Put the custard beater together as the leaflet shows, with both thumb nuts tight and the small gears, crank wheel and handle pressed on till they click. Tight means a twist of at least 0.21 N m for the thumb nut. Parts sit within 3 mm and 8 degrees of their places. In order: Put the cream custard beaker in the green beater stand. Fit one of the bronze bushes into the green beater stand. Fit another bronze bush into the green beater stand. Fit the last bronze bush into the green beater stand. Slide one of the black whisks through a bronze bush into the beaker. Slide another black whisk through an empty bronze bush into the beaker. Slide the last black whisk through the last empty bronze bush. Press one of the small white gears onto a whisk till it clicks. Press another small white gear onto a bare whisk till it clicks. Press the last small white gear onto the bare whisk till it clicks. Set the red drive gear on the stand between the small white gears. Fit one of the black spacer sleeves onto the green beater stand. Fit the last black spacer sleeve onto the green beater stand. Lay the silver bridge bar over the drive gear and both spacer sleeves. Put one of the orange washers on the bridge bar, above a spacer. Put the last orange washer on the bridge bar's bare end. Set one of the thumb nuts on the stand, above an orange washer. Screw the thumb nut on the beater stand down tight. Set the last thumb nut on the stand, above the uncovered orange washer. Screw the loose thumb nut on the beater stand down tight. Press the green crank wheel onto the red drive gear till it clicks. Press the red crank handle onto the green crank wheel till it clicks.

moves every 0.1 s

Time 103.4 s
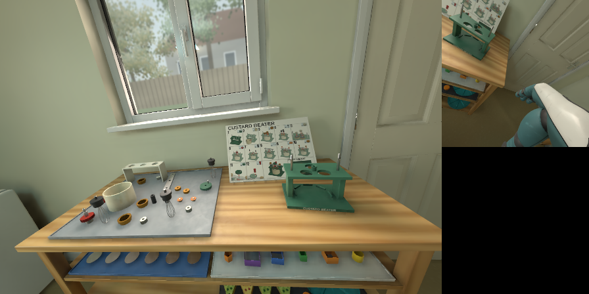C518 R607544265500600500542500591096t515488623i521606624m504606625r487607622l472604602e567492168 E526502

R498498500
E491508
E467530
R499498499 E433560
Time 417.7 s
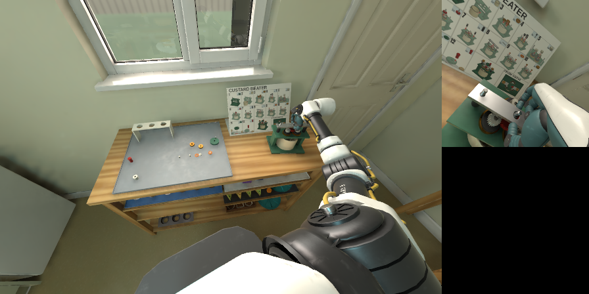C549 R596635409499600501500499600014t517526607i517566607m507545563r490543556l478541551e584592305 E475548

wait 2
R499499498t501505498i501495498
Rt500501500i500499500
Rt500498500i500502500
Rt499495501i499503500
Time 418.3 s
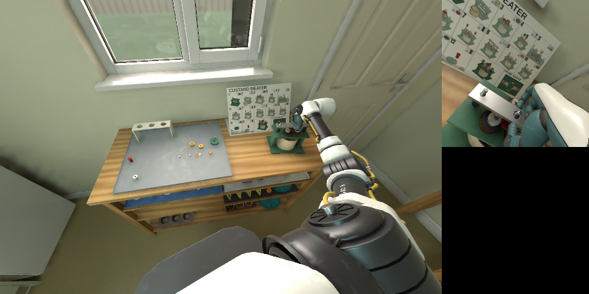C549 R596635409499600501500499600016t517525607i517568607m507545563r490543556l478541551e584592305 E475548

Rt499494500i499505500m500499502r500499502l500499501
Ri499505500m500499506r500499504l500499503
Rt500498499r500498507
Rt500500499m500500506l501499505
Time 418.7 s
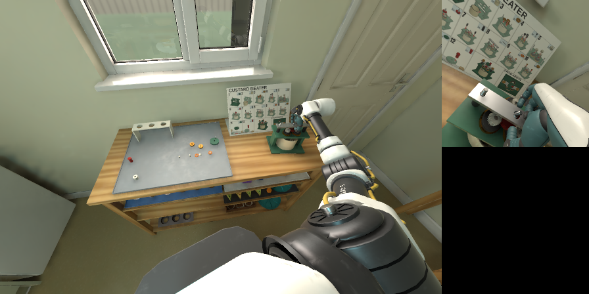C549 R596635409499600501500499600023t516520607i517573607m507544568r490541561l478540554e584592305 E475548

Ri500500501m500500506r500499503
Rr500500502l500500503
Rm500500503r500500502l500500502
Rl500500502
Rr500500502
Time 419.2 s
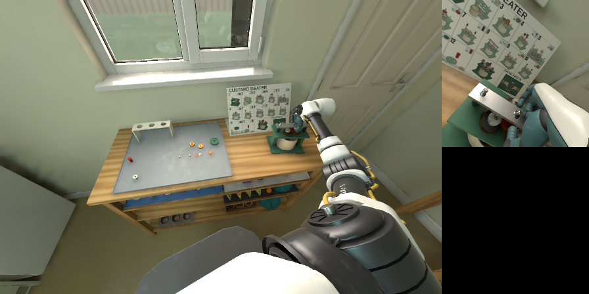C549 R596635409499600501500499600023t516520606i517573608m507544574r490540565l478540559e584592305 E475548

hold
Rl500499501
R499497498
hold
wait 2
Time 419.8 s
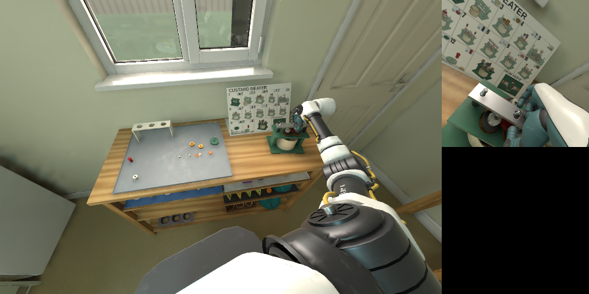C549 R596635409499600501500499600023t516520606i517573608m507544574r490540566l478539560e584592305 E475548

R499488498
R499478497
R496466497500499500500
R490462496500498500500
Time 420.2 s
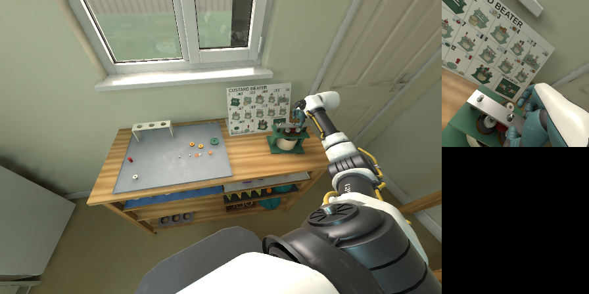C549 R595626409499600501499499600023t516520606i517573608m507544574r490540566l478539560e587589304 E475548

R473471494500498500500
R456487491500497500500
R446503490500497500500
R447512490500497500500
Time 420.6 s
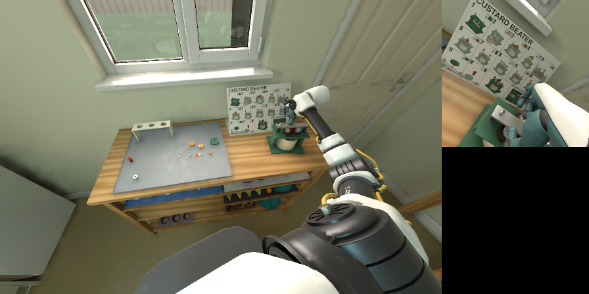C549 R577622406499600501496499600023t516520606i517573608m507544574r490540566l478539560e587590302 E475548

R446517490499497500500
R447517490499497500500
R447517491500497500500
R447517491500497500500
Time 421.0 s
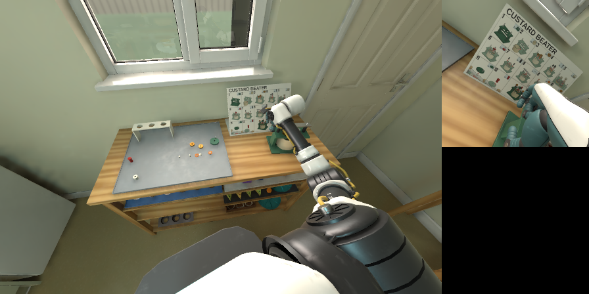C549 R556630402500600501491499600023t516520606i517573608m507544574r490540566l478539560e577603301 E475548

R446517490500497500500
R446516490500497500500
R447516490500497500500
R447517490500497500500
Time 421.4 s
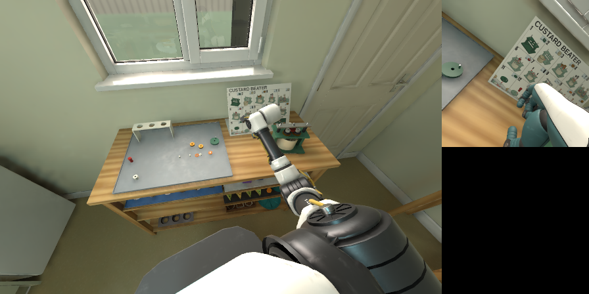C549 R534637398499600501487499599023t516520606i517573608m507544574r490540566l478539560e558615300 E475548

R447517490500497500500
R448517490500497500500
R448516490500497500500
R447516490500497500500
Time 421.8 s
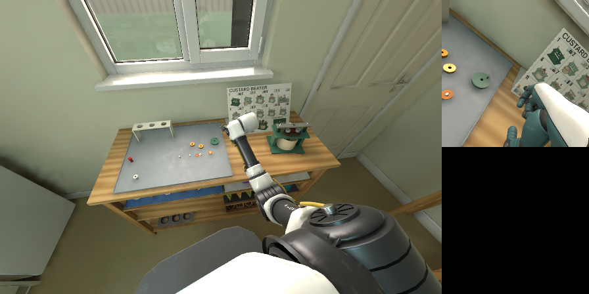C549 R512645394499600500483500599023t516520606i517573608m507544574r490540566l478539560e538622297 E475548

R447516490500497500500
R448516490500496500500
R450515491500497500500
R453515491500497499500
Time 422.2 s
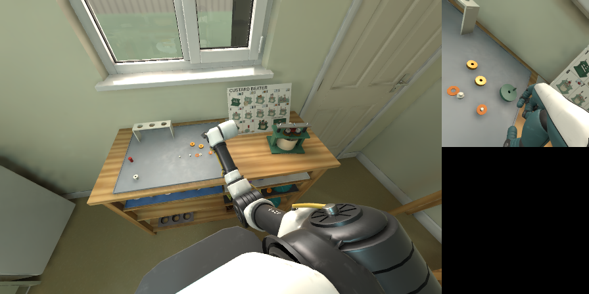C549 R491652391499600500478500598023t516520606i517573608m507544574r490540566l478539560e519623293 E475548

R461515492
R470515494500498500500
R483515496
R494514497
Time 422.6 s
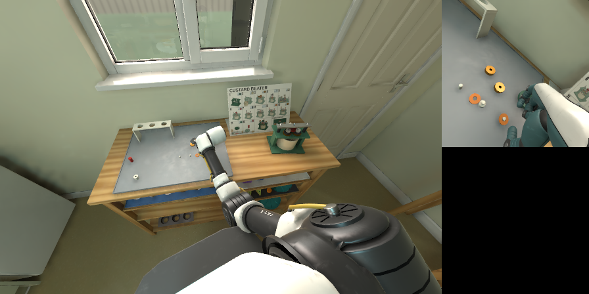C549 R481659389500600499476501597023t516520606i517573608m507544574r490540566l478539560e510622291 E475548

R499509498
hold
hold
hold
R499504500t500502500i500498499
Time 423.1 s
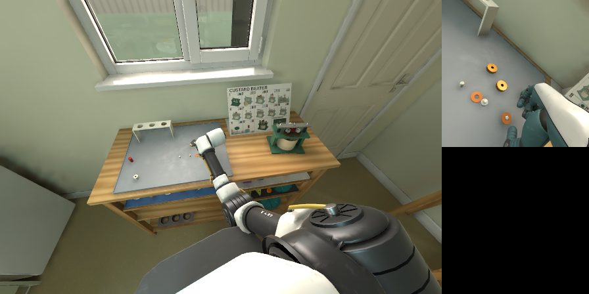C549 R480661389500600500476500597023t516520606i517573608m507544574r490540566l478539560e510622290 E475548

R498511501501499500500t501505499i501495498m500500499r500500499l501501498
R499515501t500502500i500498499m499500500r499500500l501500500
R499515500t500504499i500496499m500500498r500500498l501501498
R499512499t500499500i500502501m500500501r500500501l500500501
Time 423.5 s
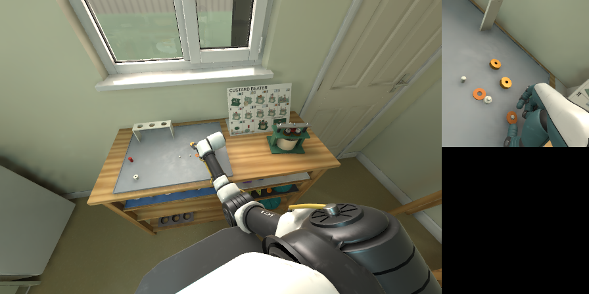C549 R480668390500600500475500597016t517525606i517569606m506544573r490540565l479539558e510622290 E475548

R499508498
R500503498t500498501
hold
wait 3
Rt501505500i500495500
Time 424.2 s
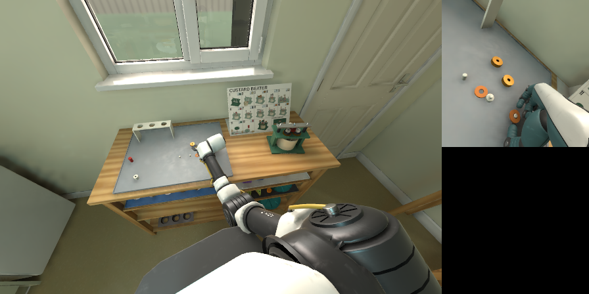C549 R480670390500600500475500597020t517523606i517571607m506544574r490540566l479539560e511622290 E475548

hold
Ri500495500
Rt500502500i500495500
Ri501495500
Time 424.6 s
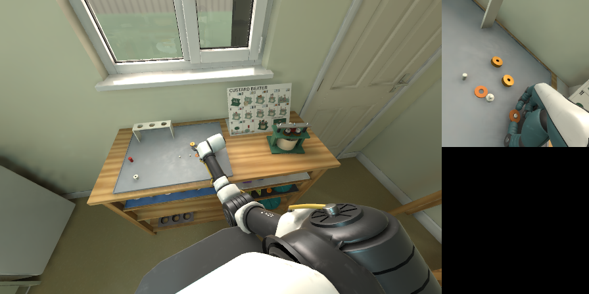C549 R480670390500600500475500597012t518528606i517566608m506544574r490540566l479539560e511622290 E475548

Rt500501500i501495500
Rt500499500i500499500
R499499499t500501499i500498499m500500499r500500499l500500499
Rt500504498i500497498m500500497r500500497l501500497
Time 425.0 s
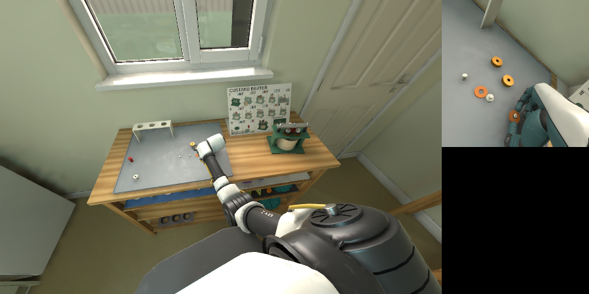C549 R480670390500600500475500597011t517527607i518563608m506544574r490540566l479539559e511622290 E475548

hold
Rt501504499i501495499m500500497r500500497
Ri501496499m500500497r500500497l500500498
Rt500502499m500500497l500500498
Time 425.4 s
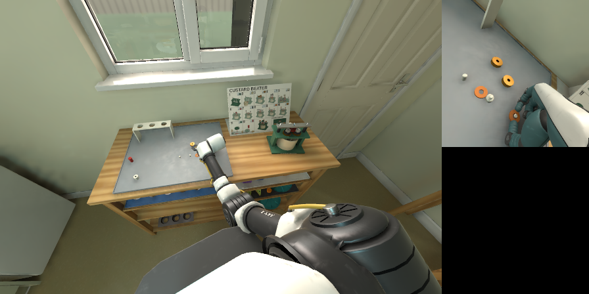C549 R480669390500600500475500597009t518529606i518563608m506544570r490540562l479539556e511622290 E475548

Rm500500497r500500497l500500498
R500494499
R500485499m500500497r500501498l500501498
R506476500
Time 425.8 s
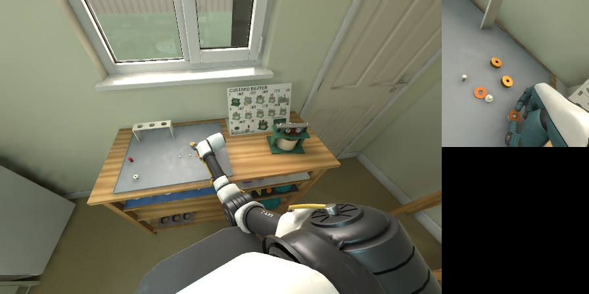C549 R480667390500600500475500597009t518530606i518563608m506544567r490540559l479540554e511622290 E475548

R518472502500502500500
R533472505500503500500
R544474508500503500500
R550476509500503500500
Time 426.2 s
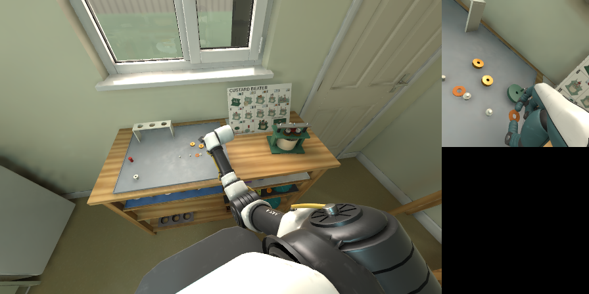C549 R492657392500600501479499598009t518530606i518563608m506544565r490541559l479540553e519623293 E475548

R552477509500503500500
R551478509500503500500
R550477509500503500500
R550477509500503500500
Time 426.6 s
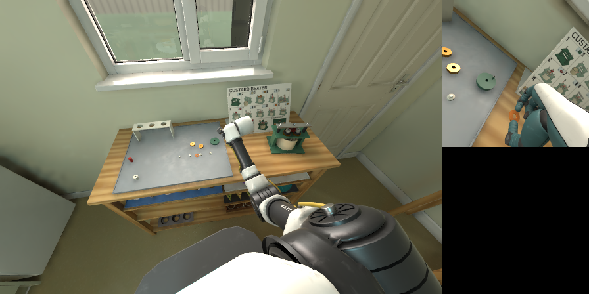C549 R513648396500600501483499599009t518530606i518563608m506544565r490541559l479540553e536622297 E475548

R551476509500503500500
R551477509499503500500
R551476509500503500500
R550477508500503499500
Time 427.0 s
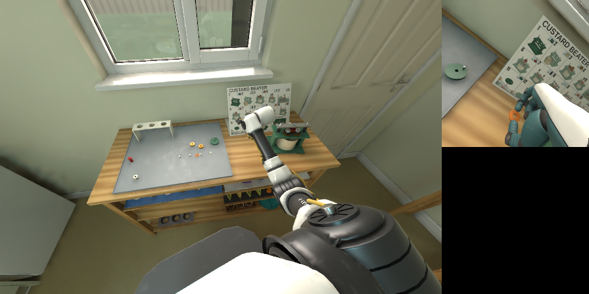C549 R535639401499600500487500599009t518530606i518563608m506544565r490541559l479540553e555615302 E475548

R551477508500503499500
R551477509500503500500
R550477509500503500500t500502499i500495498r499501499l500501500
R549477509500503500500
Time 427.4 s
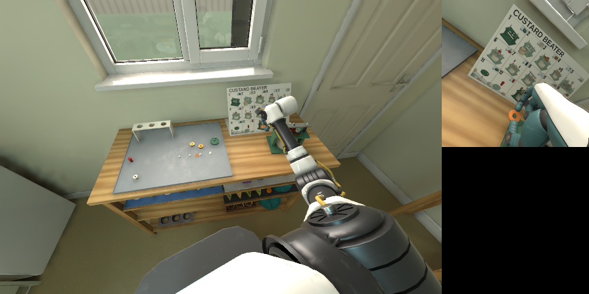C549 R556631405500600500491500600009t518530606i518563608m506544565r490541559l479540553e571605304 E475548

R547478508500503500500i501494497m500501498r500501498l500501499
R542481507501503500500
R536486506
R525495503500502500500
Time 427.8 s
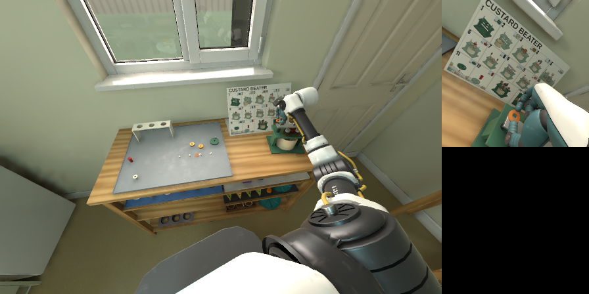C549 R572624408500600500495500600009t518529607i518563608m506545564r490542557l478541552e580595306 E475548

R512506501
R502510499t500503498i501495498m500500499r499501499l500500499
R499506499
hold
